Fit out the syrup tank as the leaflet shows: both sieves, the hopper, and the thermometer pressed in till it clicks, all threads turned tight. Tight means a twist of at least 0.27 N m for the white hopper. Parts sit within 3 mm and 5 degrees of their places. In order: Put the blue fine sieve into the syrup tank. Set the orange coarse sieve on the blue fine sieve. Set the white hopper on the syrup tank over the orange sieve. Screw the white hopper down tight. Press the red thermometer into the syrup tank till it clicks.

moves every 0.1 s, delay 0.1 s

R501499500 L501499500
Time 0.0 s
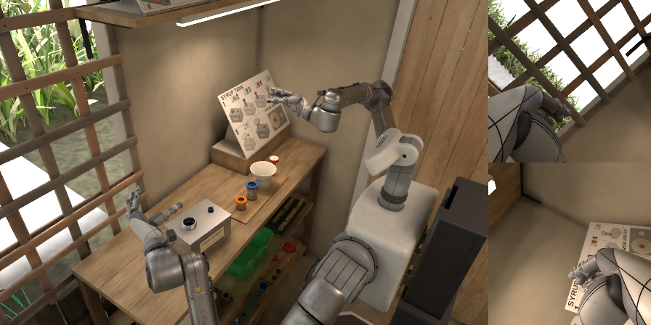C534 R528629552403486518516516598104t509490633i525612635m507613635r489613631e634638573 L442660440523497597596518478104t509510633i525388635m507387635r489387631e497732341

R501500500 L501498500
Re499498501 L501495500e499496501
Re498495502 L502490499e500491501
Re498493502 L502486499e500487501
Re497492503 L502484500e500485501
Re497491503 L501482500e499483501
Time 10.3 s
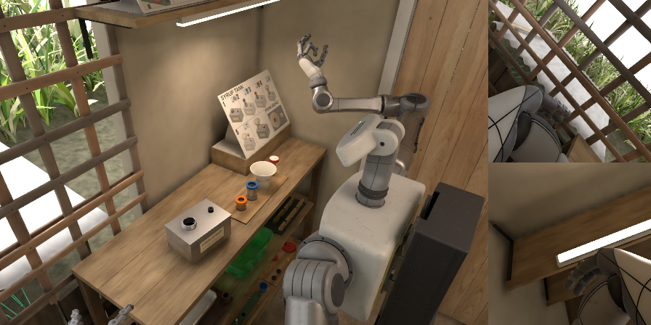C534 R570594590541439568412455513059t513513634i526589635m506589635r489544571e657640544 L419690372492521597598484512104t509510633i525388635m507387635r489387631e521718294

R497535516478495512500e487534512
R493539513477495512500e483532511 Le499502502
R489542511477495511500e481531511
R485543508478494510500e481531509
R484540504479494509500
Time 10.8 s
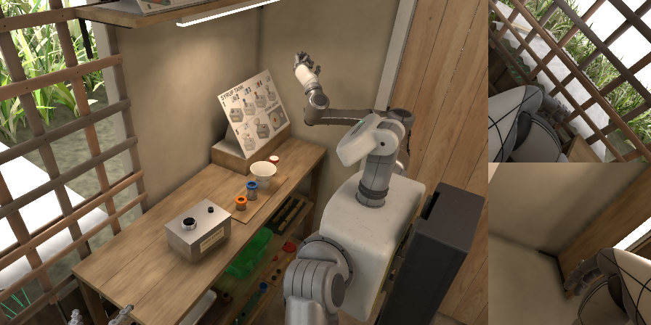C534 R567616600543482589422444527059t513513634i526589635m506589635r489544571e650658550 L419690372492521597598484512104t509510633i525388635m507387635r489387631e521719294

R482540499478494508500
R479540495478493507500
R476539492479492506500e479523504
R475539489479492505500e479521503
R474537485480493504500e477519504
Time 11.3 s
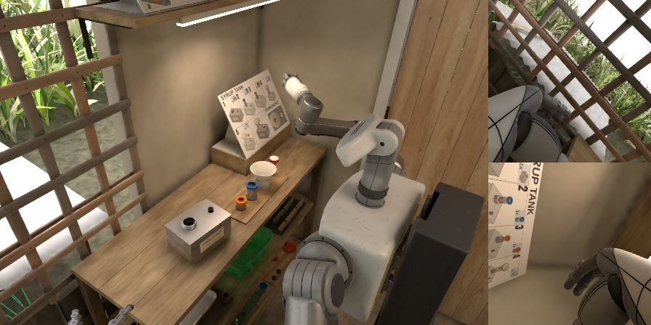C534 R555641600531525592425447540059t513513634i526589635m506589635r489544571e639673554 L419690372492521597598484512104t509510633i525388635m507387635r489387631e521719294

R473535481482492503500e477520503
R472532478482491502500
R472531475481491502500e479512502
R473530472481491501500e481509502
R473527470482490500500e480512501
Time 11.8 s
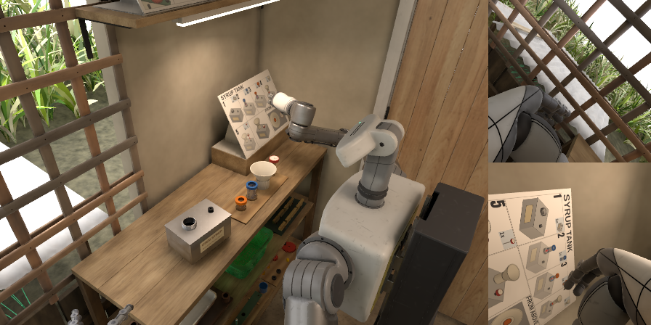C534 R540661589516557581421459545059t513513634i526589635m506589635r489544571e627682555 L419690371492521597598484512104t509510633i525388635m507387635r489387631e521719294

R474526468484490500500
R474524465485490500500
R476522462485490499500
R477519461485489498500
R479517459486488497500
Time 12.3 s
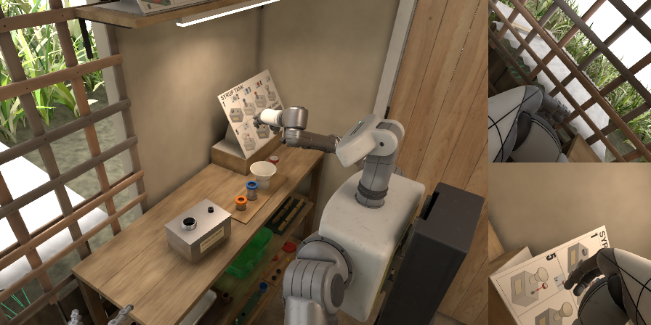C534 R524676570504578562413472540059t513513634i526589635m506589635r489544571e614690554 L419690371492521597598484512104t509510633i525388635m507387635r489387631e521719294

R480516457486488497500
R482515456487488496500
R483514455488487496500e476505496
R486511454489487496500e485493502
R489509454489487496500e487490503
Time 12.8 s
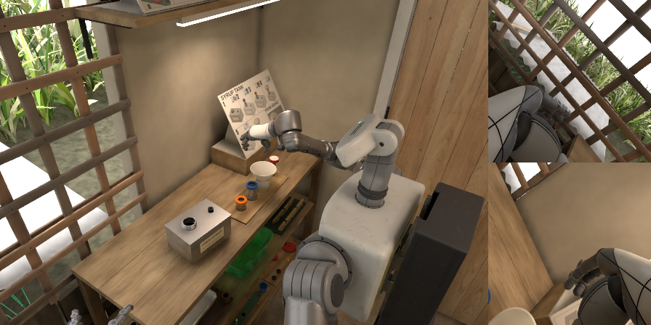C534 R513686546498591542404487524059t513513634i526589635m506589635r489544571e600695553 L419690371492521597598484512104t509510633i525388635m507387635r489387631e521719294

R493506463491489496500e490490503
R495504475494492498500e496488504
R498502488496496499500e501491504
R501500497498499500500
hold
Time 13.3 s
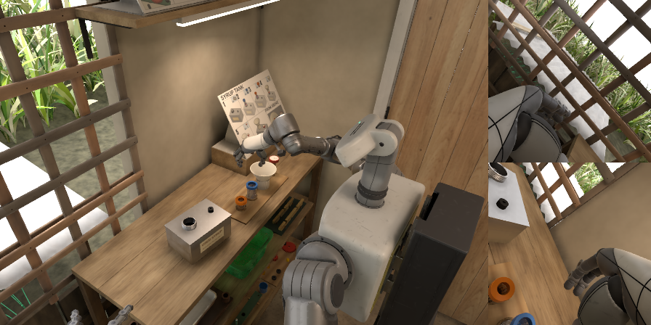C534 R509690528498595530400495508059t513513634i526589635m506589635r489544571e596689554 L419690371492521597598484512104t509510633i525388635m507387635r489387631e521719294

hold
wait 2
L502499500
R502499500 L502498500
hold
hold
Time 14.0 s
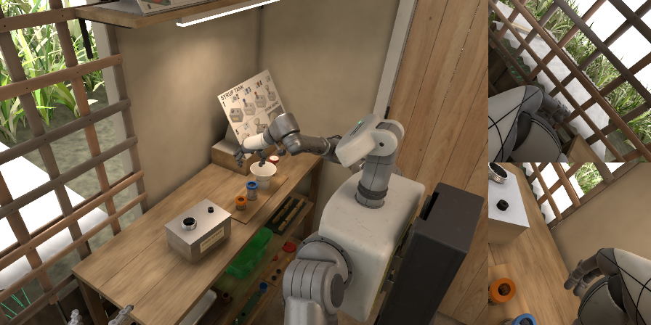C534 R509690528498595530401495509059t513513634i526589635m506589635r489544571e596689555 L419690371492521597598484512104t509510633i525388635m507387635r489387631e521719294

hold
R502509501
R503520502
R505532504500499500500 L502499500
R506539504
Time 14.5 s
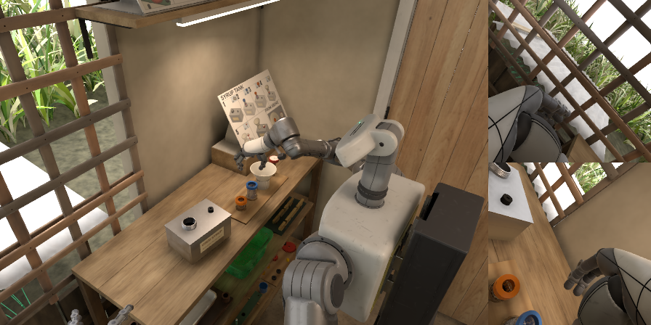C534 R509696529498596530400495509059t513513634i526589635m506589635r489544571e599692554 L419690371492521597598484512104t509510633i525388635m507387635r489387631e521719294

R505535504
R503525502501499500500
R502512501
hold
hold
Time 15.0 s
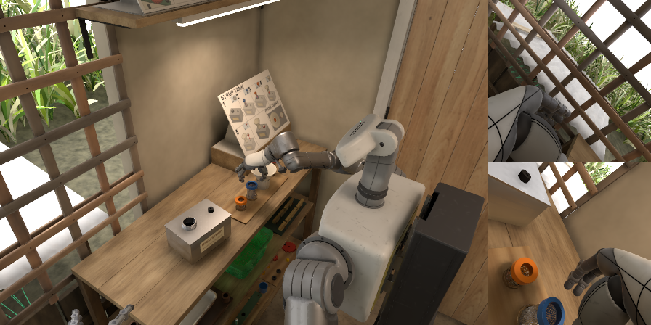C534 R511709530498595530400495507059t513513634i526589635m506589635r489544571e607701550 L420690371492521597598484512104t509510633i525388635m507387635r489387631e521719294

hold
R501505500500501501500
R501511501
R501513500
R501512500t500502500i500498500m500499500
R501512500t501505500i500495500m500495500
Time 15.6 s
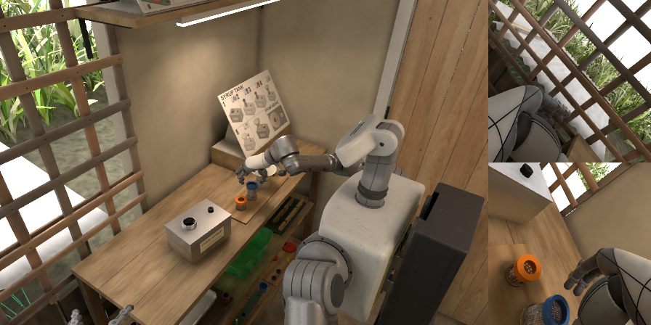C534 R511713531497595530400495508059t513513634i526589635m506589635r489544571e609703549 L420690371492521597598484512104t509510633i525388635m507387635r489387631e521719294

R501510500t501509500i500491500m500492500
R501506500t502510500i500490500m500490500
Rt502509500i500490500m500489500
Rt500502500i500499500m501500500
Rt500508499i499498499m500499499r500500497
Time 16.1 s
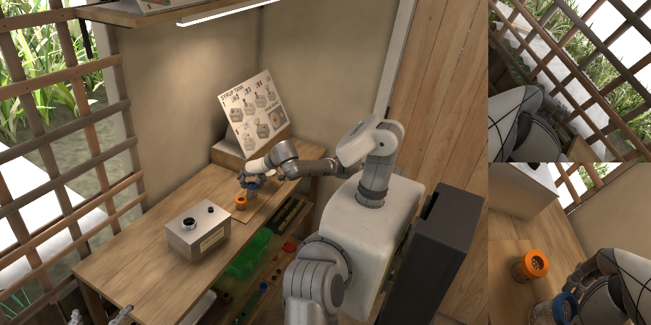C534 R511717531497595530400495508041t514521634i526579636m506579636r489544571e610706547 L420690371492521597598484512104t509510633i525388635m507387635r489387631e521719294

R501498500t501514497i499496499m500497498
R501489499499498500500t501513497i499495499m500495498r500500497
R499477497500496500500t501514497i499491498m500492498r500500497
R491466490500491500500t501513498r500500497
R483461481500486500500t501513498i499491499r500500497
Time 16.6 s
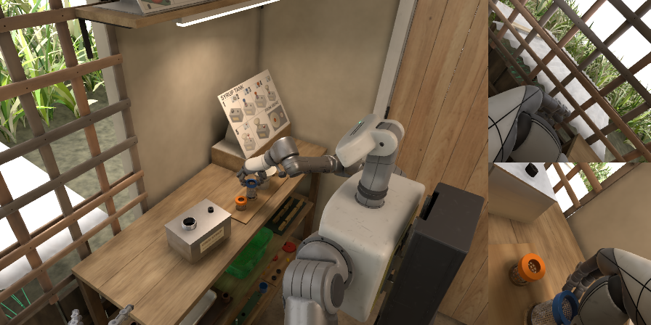C534 R510713530496595530400495505040t514523634i526580635m507580635r489544567e609703549 L420690371492521597598484512104t509510633i525388635m507387635r489387631e521719294

R476462474500483501500t501514498i499492499r500501497
R472466470499482501500t501515497m500494499r500501497
R470470467499481500500t501515497r500501497
R469473466499482500500t501515497
R468476466500482501500t501514497r500501498
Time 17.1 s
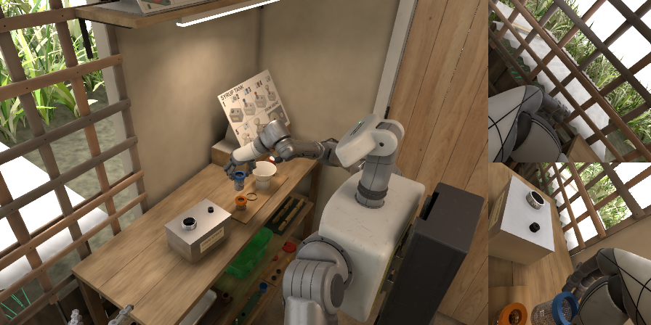C534 R496695516488595528403495475040t514523634i526579635m507579635r489545562e589691553 L419690371492521597598484512104t509510633i525388635m507387635r489387631e521719294

R467478465500482501500t501514497
R466481465499482500500t501514497r500501499
R466483464499482500500t501514497
R465486463499482501500t501514497e458492482
R465491463499482501500t501514497
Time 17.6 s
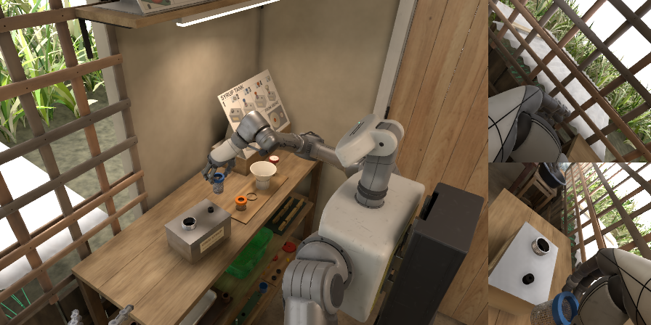C534 R478684497480596522417496444040t514523634i526579635m507579635r489546560e565682548 L419690371492521597598484512104t509510633i525388635m507387635r489387631e521719294

R464497463499482501500t501514497
R466502465500483501500t501514497
R474506473500486501500t501514497
R483507482499491502500t501514497
R492505491499495502500t501514497
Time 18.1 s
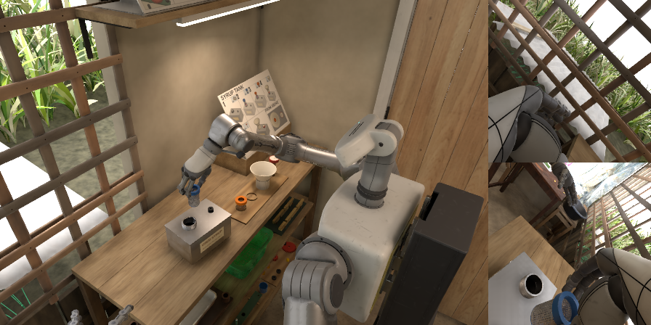C534 R459683478475596515438496422040t514523634i526579635m507579635r489546560e546678537 L419690371492521597598484512104t509510633i525388635m507387635r489387631e521719294

Rt501514497
Rt500514497
Rt500514497
R501499499t500514497
R502499492t500514497
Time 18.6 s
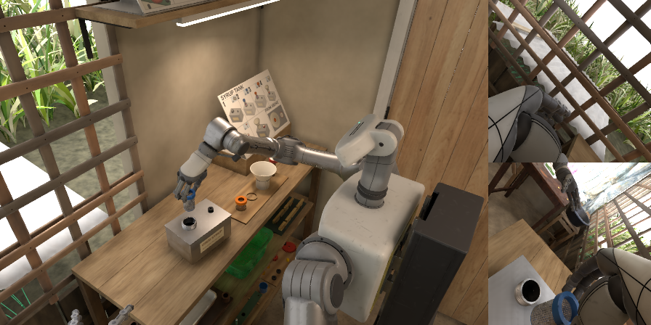C534 R457684476473595513442494419040t514523634i526579635m507579635r489546560e545679535 L420690371492521597598484512104t509510633i525388635m507387635r489387631e521719294

R502499484500500499500t500514497
R503499477500500498500t500514497
R503500475t500514497
R503504481499500499500t500514497
R502506490t500514497
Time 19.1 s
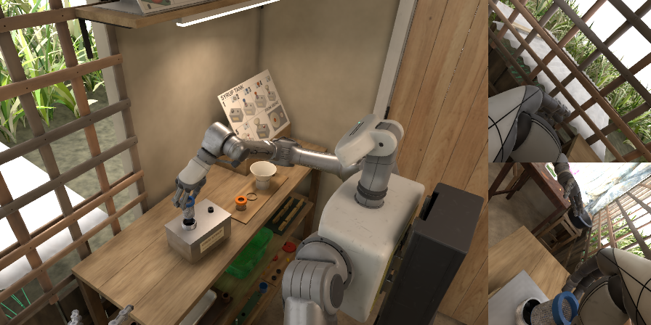C534 R457685465475596513442496419040t514523634i526579635m507579635r489546560e541679532 L419690371492521597598484512104t509510633i525388635m507387635r489387631e521719294

R502507496t500514497
R502507499t500514497
R502506500t500514497
R501506500t500514497
R501505501t500514497
